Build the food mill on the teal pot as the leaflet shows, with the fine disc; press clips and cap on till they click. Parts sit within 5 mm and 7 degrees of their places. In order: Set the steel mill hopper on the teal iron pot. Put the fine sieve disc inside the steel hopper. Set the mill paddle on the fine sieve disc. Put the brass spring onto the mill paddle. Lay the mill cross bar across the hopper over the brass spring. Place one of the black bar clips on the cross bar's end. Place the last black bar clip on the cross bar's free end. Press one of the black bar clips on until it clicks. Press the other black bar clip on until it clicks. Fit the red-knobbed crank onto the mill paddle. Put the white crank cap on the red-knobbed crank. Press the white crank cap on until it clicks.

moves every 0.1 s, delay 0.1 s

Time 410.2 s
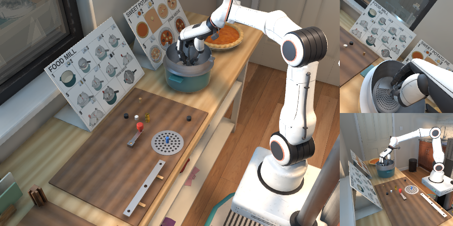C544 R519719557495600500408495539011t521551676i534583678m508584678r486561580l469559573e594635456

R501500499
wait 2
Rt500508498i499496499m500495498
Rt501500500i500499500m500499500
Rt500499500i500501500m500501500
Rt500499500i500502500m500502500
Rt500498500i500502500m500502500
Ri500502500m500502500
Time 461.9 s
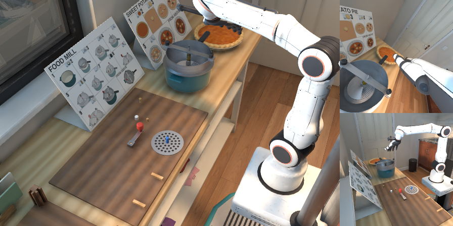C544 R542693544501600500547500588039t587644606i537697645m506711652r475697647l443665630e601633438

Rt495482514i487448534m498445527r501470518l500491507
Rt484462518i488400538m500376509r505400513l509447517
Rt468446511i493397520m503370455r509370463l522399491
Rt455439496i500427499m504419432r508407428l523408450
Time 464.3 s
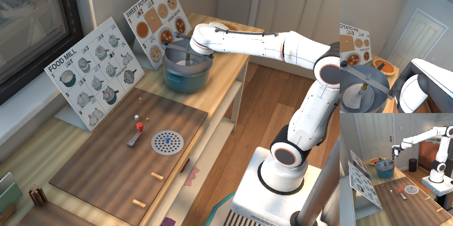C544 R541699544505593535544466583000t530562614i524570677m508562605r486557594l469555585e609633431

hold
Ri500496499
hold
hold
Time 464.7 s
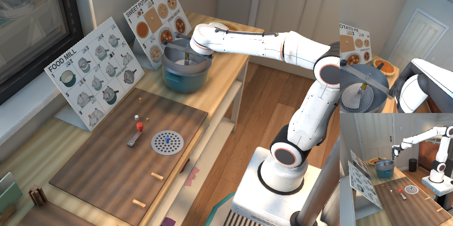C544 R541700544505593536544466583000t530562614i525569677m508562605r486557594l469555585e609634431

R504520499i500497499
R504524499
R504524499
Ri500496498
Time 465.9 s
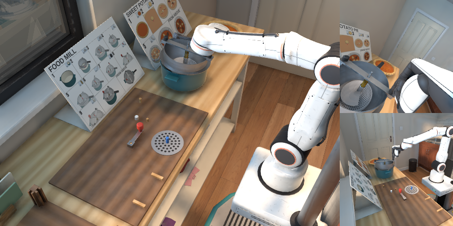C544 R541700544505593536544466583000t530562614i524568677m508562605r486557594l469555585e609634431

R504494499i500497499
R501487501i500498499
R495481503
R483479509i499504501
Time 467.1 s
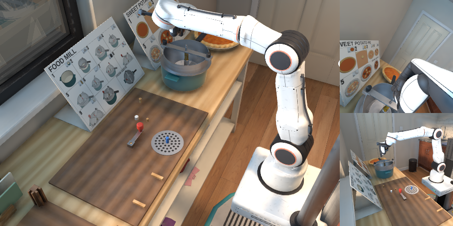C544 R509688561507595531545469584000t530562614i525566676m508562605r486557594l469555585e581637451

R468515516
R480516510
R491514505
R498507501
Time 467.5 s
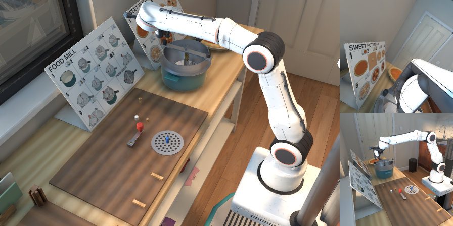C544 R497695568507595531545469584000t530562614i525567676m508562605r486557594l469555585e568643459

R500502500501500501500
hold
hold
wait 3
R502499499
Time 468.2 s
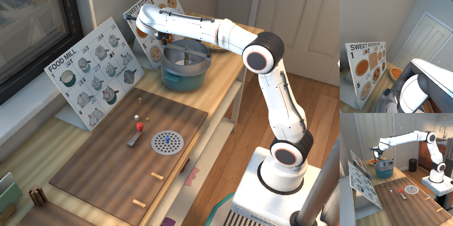C544 R496696568506594532545468584000t530562614i525567676m508562605r486557594l469555585e568643460

hold
hold
hold
R496504503
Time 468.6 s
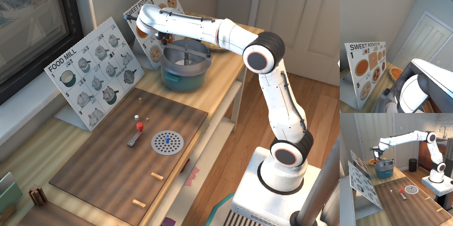C544 R496696568506594532545468584000t530562614i525567676m508562605r486557594l469555585e568643460

R492508505
R494513504
R499513501
R502515499
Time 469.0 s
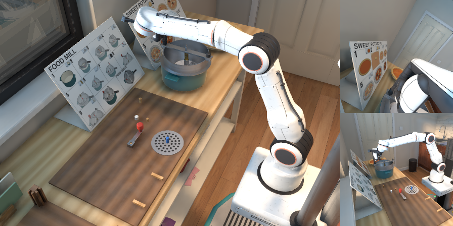C544 R494699569506594533545468583000t530562614i525567676m508562605r486557594l469555585e565645461

R502519499
R501519499
R501519499i500502501
hold
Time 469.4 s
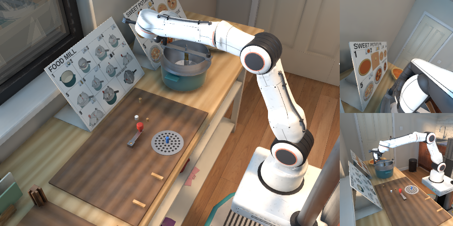C544 R494700569505594535545467583000t530562614i524567677m508562605r486557594l469555585e566644461

hold
hold
R501513501
R501507501i500499500
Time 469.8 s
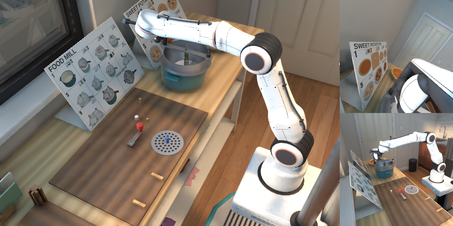C544 R494700569505594535545467583000t530562614i525569677m508562605r486557594l469555585e566644461

R501501501
R501494501498500499500
R501489502495500500500
R502486503490500502500i499501500
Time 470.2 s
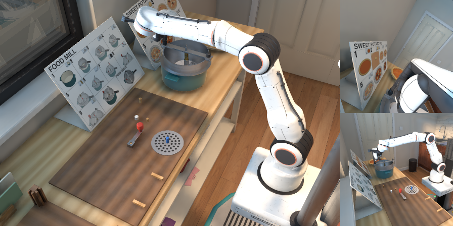C544 R494698569507595532545469584000t530562614i525567676m508562605r486557594l469555585e565645461

R503488504486501503500
R503491504484502503500i500502501
R502493504483501503500i500502501
R502494503485501503500
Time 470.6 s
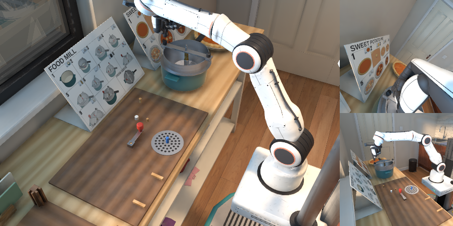C544 R494694570503599511547489587000t530562614i525567677m508562605r486557594l469555585e562648467

R502496502491500502500
R501499500
R502499499500500500500
hold
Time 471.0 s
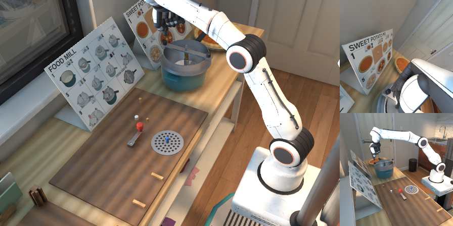C544 R494693570501600499547501588000t530562614i525567676m508562605r486557594l469555585e559653474

R502500499
R506505497
R511509494
R512511493
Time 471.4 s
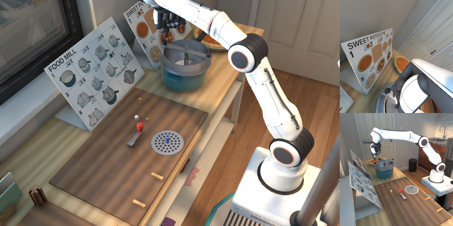C544 R496695569501600499547500588000t530562614i525566676m508562605r486557594l469555585e560652473

R510512494
R506513497
R501512499
R498508501
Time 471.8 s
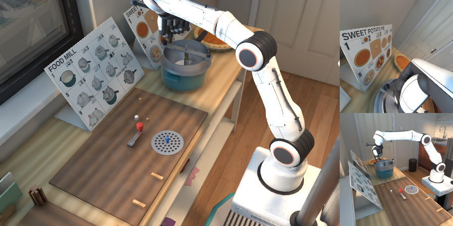C544 R499700567501600499547500588000t530562614i525566676m508562605r486557594l469555585e565648469

R497503501
R497500501
R497499501
R497500502i499502500
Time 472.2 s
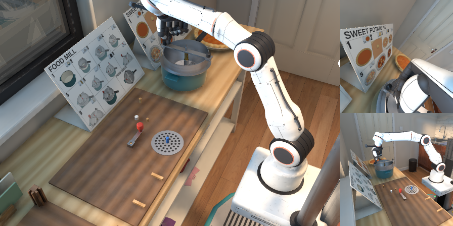C544 R498702568501600499548500588000t530562614i525567676m508562605r486557594l469555585e564648470

R497500502
hold
Ri499504501
hold
hold
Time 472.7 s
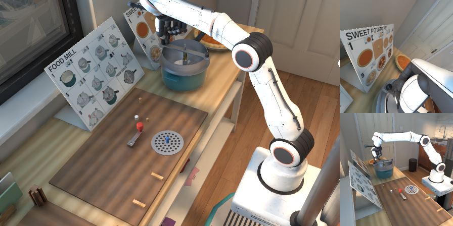C544 R496702569501600499547500588000t530562614i525566676m508562605r486557594l469555585e562650471

R500499499i499505502
R500497500
R501491499i499506502
R503484499i499504501
R503478498i500501500
R502479499i500498499
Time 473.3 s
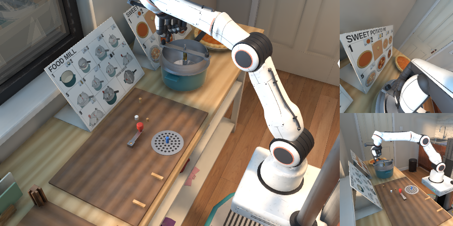C544 R496699569501600500547500588000t530562614i524571678m508562605r486557594l469555585e562650471

R501487499
Ri501496499
hold
R501499500i500499500
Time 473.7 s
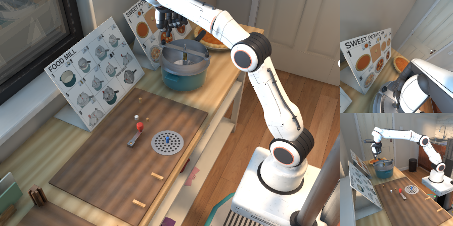C544 R497693568501600499547500588000t530562614i524569677m508562605r486557594l469555585e562650471

Ri499502500
Rt499501511i499513504m500499506
Rt497491539i497538507m499502529
Rt494459559i504564504m498531558
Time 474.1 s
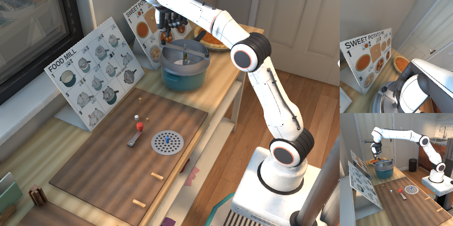C544 R497693569501600499547500588000t530563616i524569677m508562607r486557594l469555585e562650471

Rt493426546i508562498m498577561l501500500
Rt495435519i509539495m500572537
Rt498466499i506519495m503551509
Rt499489497i503507498m503521500
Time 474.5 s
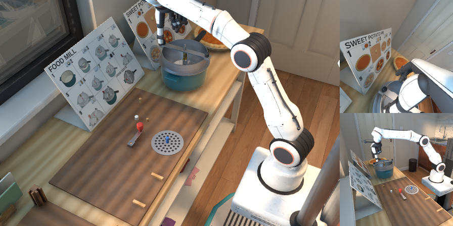C544 R497693569501600499547500588119t522495678i531642679m506629678r486557594l469555585e562650471

hold
hold
hold
R500491495t500503501i500495501m500497500
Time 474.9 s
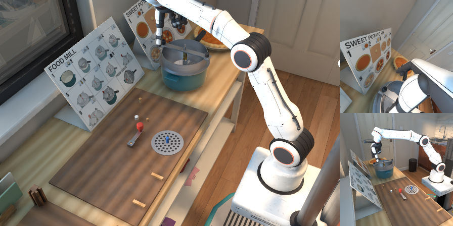C544 R497693569501600499547500588136t521484675i534649677m509649678r486557594l469555585e562650471

R498484490t500508502i500489501m500492500
R496483482t500511501i500487500m500488500
R495488477t500512501i500489500m500488500
R494493474500501500500t500510500i500489500m500488500
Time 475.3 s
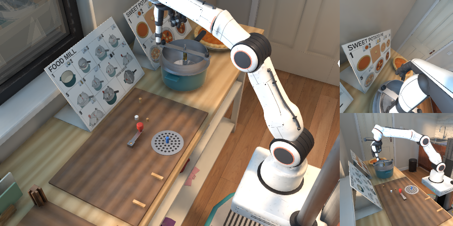C544 R496688565500600500548500588125t521492677i533637678m509641678r486557594l469555585e561650470

R494496473t500510500i500487500m500488500
R493499472499501500500t500510500i500488500m500488500
R494500473499502500500t500510500i500488500m500488500
R493502473499502500500t500509500i500488500m500488500
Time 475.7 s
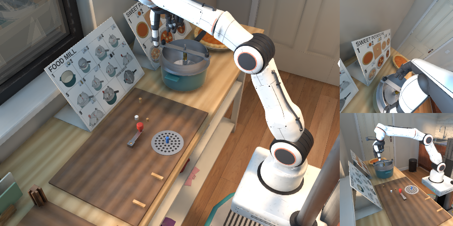C544 R492686553500600500549500587096t521506677i533621678m509625678r486557594l469555585e563647464

R493503472499502500500t500509500i500488500m500488500
R494503473500502500500t500509500i500488500m500488500
R494504473500503500500t500509500i500488500m500488500
R494505473499503500500t500510500i500489500m500488500
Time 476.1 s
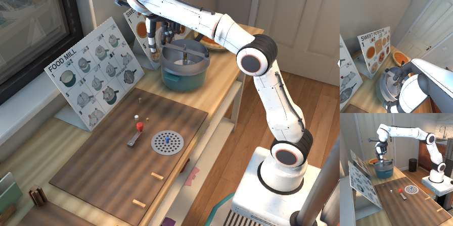C544 R489688541500600500552500586068t521518677i533605678m509609678r486557594l469555585e563645459

R493505473499503500500t500510500i500495500m500489500
R494505474499503500500t500511500i500496500m500495500
R494506474499504500500t500512500m500497500
R494507474499504500500t501503499i500497499m500497499l501501499
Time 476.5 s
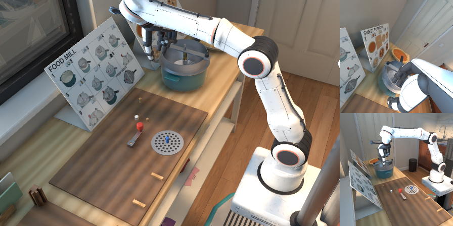C544 R486690529500600500556500583044t521530677i533595678m509595678r486557594l469555585e563644455

R493508474499503499500t500502500i501500500m500499500l501501500
R494507474499503499500t500502499i501500500
R494508473499504500500t500507499i500499500m500499500r500501499l500500499
R495508475500504500500t500501500i499500500m500499500r500501500l501500500
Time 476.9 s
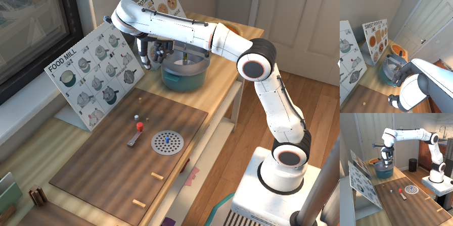C544 R482694518501600500560500580036t521536677i534594678m509594678r486557594l470556584e561644452

R494509475500504500500t500500501m500501500r500500501
R494509474499504500500i500501500m500501500r500500501l500500501
R494509474499504500500
R495509476499503500500
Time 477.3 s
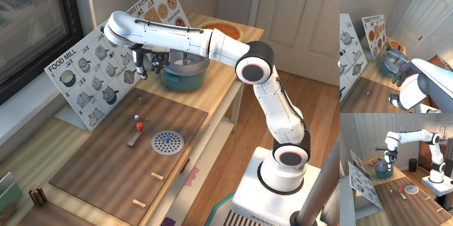C544 R479698507500600500565500576034t521538677i533593678m509594678r486557594l470556585e559645449

R494510475499503500500
R494511475499503500500l501500500
R494511476499502500500
R495512476499502501500
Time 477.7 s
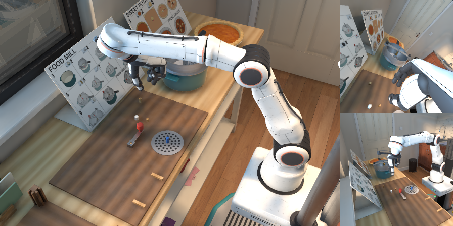C544 R476702496501600500569500572034t521538677i534594678m509594678r486557594l469556585e557646447

R495512476499502501500
R495512477500502500500
R495513478500502500500
R495515478499502500500
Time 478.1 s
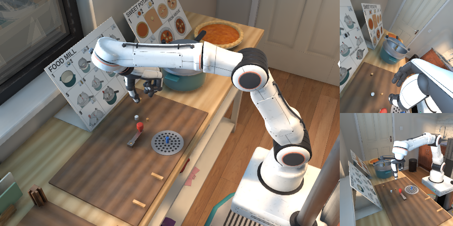C544 R473708485500600500571500570034t521538677i534594678m509594678r486557594l470556585e555647444

R496516479
R496518480
R497519482
R498519487500501501500
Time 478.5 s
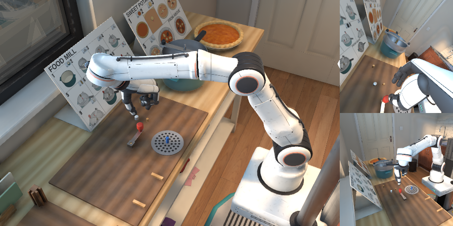C544 R470715476501600499573500569034t521538677i534594678m509594678r486557594l470556585e552648441

R499518493
R500510497499500500500
hold
hold
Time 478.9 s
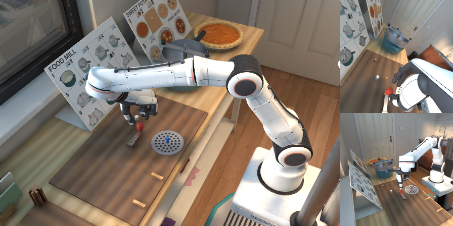C544 R469723472501600500573500568034t521538677i534594678m509594678r486557594l470556585e551649440

hold
hold
hold
R502499501
hold
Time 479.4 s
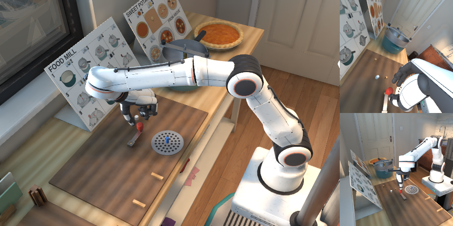C544 R469723472500600499573500568034t521538677i534594678m509594678r486557594l470556585e551649440

hold
hold
R501504501
R502511501
R502517502
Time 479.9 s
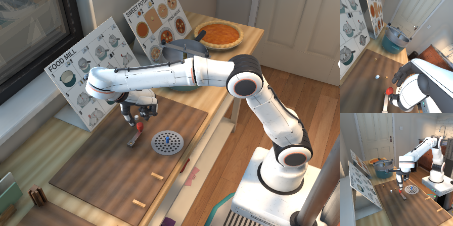C544 R469724472500600499573500568034t521538677i534594678m509594678r486557594l470556585e551649440

R502518501
R502514501
R501509500t500505499i500498500m500498500
R501504500t500507499i500496500m500495500
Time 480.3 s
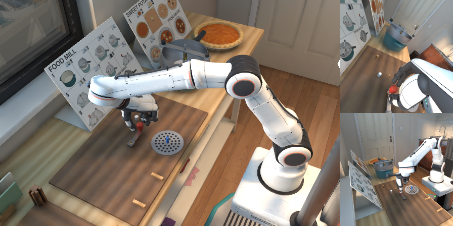C544 R470732472500600499573500568034t521538677i534594678m509594678r486557594l470556585e550650440

R501503500t500506500i500496500
Rt500504500i500496500m500495500
Rt500503500i500496500m500495500
Rt500504500i500496500m500495500
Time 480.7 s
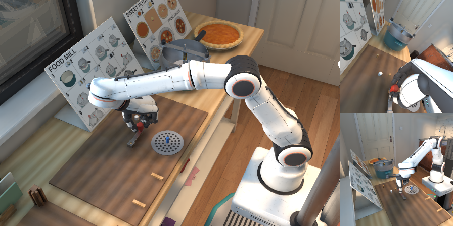C544 R469733472501600499573500568022t521545677i534589678m509588678r486557594l470556585e549650440

Rt500499500i500496500m500499500
Rt500499500i500495500m500501500
Rt500506499i500499500m500497499
Rt501516496i499496498m500492497r500500496l500500497
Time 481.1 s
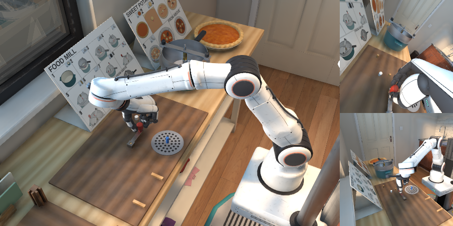C544 R469733472500600499573500568020t521545677i534585678m509587678r486557594l470556585e550650440

R502499500t501517495i499495498l501500496
Rt501517495i498493498m499492497r500500496l501501496
Ri498492497m499491496r500500496l501501496
R501498500t501517495r500500496
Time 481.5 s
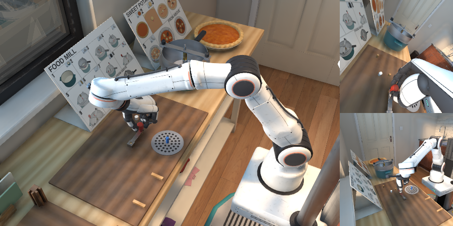C544 R470733472500600499573500568016t521548676i534585678m509586678r486557589l470556580e550650440

R501492500500501500500r500501496l500501497
R502485501i499493498r500501496l500501497
R502481501
R502479501500499500500t502518494m500491496r500501496l500501497
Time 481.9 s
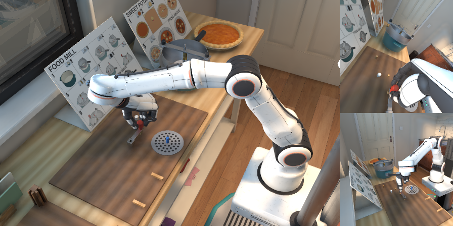C544 R470729472501600499574500567016t521548677i534585678m509586678r486558584l470558576e550650440

R502479503500495500500t502521493i498491497m500489496l500501497
R504480505500491500500t502523492i498490496m500488495r499501497l500501497
R505482508500487500500t502524492i498489496m499487495r499502498
R506483509500484501500
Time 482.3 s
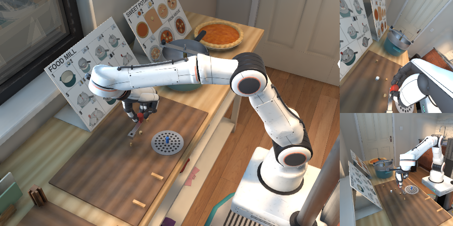C544 R470721474501600499567500574015t521549676i534585677m509586678r486559580l469559573e553647440

R506483510500482501500r500502499
R507483511500482500500
R507484512500482500500
R507484513500482501500
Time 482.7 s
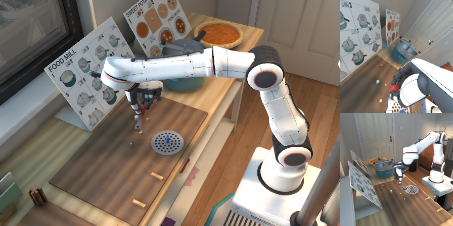C544 R473714478501600498544501590015t521549676i534584677m508585678r486561579l469559572e563642440

R508484513500482501500
R508485513500482500500
R508486513500482500500
R508486513500482501500
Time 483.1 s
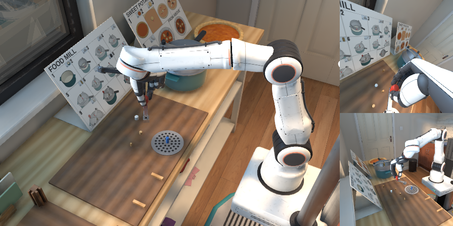C544 R476708484501600498518502598015t521549676i534584677m508585678r486561579l469559572e575637440

R509486513500482501500
R509486514500482501500
R508487514500482501500
R508487514500482501500
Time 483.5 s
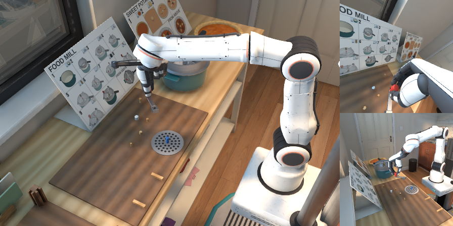C544 R479703490501600497490503599015t521549676i534584677m508585678r486561579l469559572e586634440

R509487514500482500500
R509488515500482500500
R508488515501482501500
R509488515500482501500
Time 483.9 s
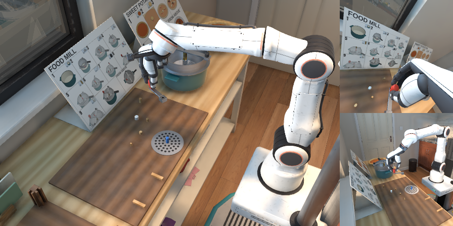C544 R482698496502600498463503593015t521549676i534584677m508585678r486561579l469559572e595633439

R509488515500481501500
R509489515500482501500
R509489515500482500500
R509489515500482500500
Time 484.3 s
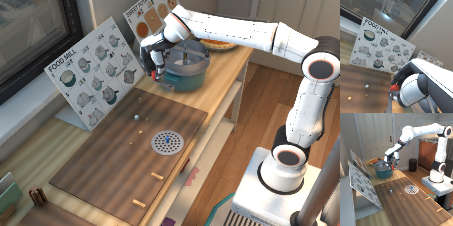C544 R485694502503600498438503578015t521549676i534584677m508585678r486561579l469559572e601633437

R509490516500482501500
R509490516500482501500
R509490516500482500500
R509491515500482500500
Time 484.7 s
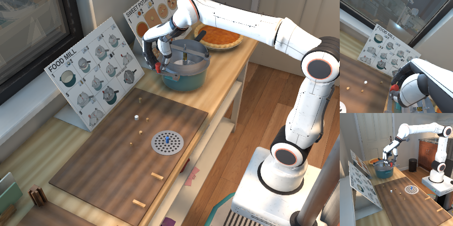C544 R489689509503600499418503558015t521549676i534584677m508585678r486561579l469559572e602633437

R509492515500482500500
R509492516500482500500
R509492516499482499500
R509492516499482499500
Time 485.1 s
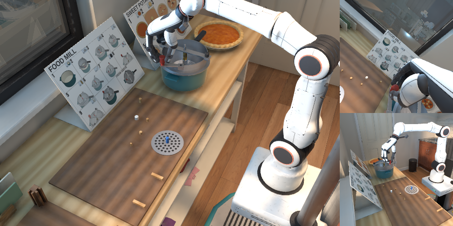C544 R492686516503600499406503533015t521549676i534584677m508585678r486561579l469559572e598633440

R509492516500482500500
R509493516500482500500
R510493516500482499500
R509494516500482499500
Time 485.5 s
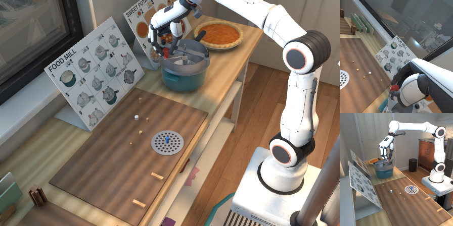C544 R496682523503600500400503505015t521549676i534584677m508585678r486561579l469559572e593634447

R509494515499482499500
R509494516499481499500
R510495517500481499500
R510496516500482499500
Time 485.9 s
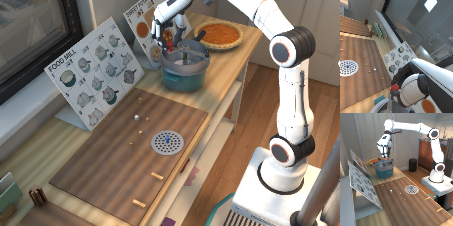C544 R499679530503600501403503477015t521549676i534584677m508585678r486561579l469559572e587637458

R510497516499482499500
R509498517499482499500
R509501516500482498500
R510503515500482498500
